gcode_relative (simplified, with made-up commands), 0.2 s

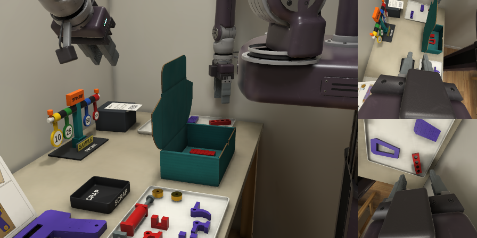R 285 -433 926, 1 -1 -100, 52 -85 1, 64. L 403 172 1154, -1 -73 -68, -100 0 0, 27. Base. Camera 25 865 1276, 29 -90 -31, -95 -31 0

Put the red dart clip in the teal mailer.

T1 G91 G1 X-0.1 Y1.1 Z-32.6 A-0.1 B-0.4 C-0.5 S37.9
